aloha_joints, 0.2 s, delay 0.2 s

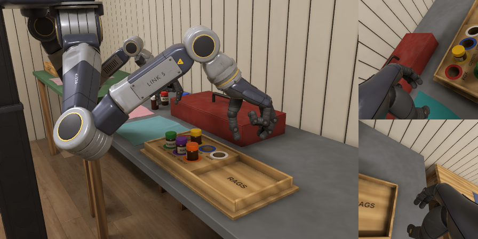R joints 107 51 -57 101 55 -86 -6, 332 -561 202, 0 0 -100, 92 -39 0, 42, tips 15 18 124, 24 76 125, 6 76 125, -10 40 66, -21 39 60. L joints -7 24 -30 108 8 -91 10, 439 -26 149, 1 -1 -100, -85 52 -1, 46, tips 15 -16 124, 24 -77 126, 6 -77 125, -10 -40 66, -22 -39 60. Torso joints 616. Base. Camera -177 -1068 474, 51 80 -32, 84 -55 -4
[-0.115, 0.422, -0.522, 1.879, 0.132, -1.587, 0.171, 0.48, 0.015, -0.016, 0.124, 0.024, -0.077, 0.126, 0.006, -0.077, 0.125, -0.010, -0.040, 0.066, -0.022, -0.039, 0.060, 1.864, 0.888, -0.993, 1.765, 0.953, -1.494, -0.098, 0.44, 0.015, 0.018, 0.124, 0.024, 0.076, 0.125, 0.006, 0.076, 0.125, -0.010, 0.040, 0.066, -0.021, 0.039, 0.060, 0.616, 0.000, 0.000, 0.000]

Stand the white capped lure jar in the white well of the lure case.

[0.091, 0.397, -0.404, 1.888, 0.235, -1.601, -0.050, 0.48, 0.015, -0.016, 0.124, 0.024, -0.078, 0.126, 0.006, -0.077, 0.125, -0.010, -0.040, 0.065, -0.021, -0.039, 0.060, 1.861, 0.892, -0.991, 1.767, 0.953, -1.499, -0.096, 0.44, 0.015, 0.018, 0.124, 0.024, 0.076, 0.125, 0.006, 0.076, 0.125, -0.010, 0.040, 0.065, -0.022, 0.039, 0.059, 0.615, 0.000, 0.000, 0.000]
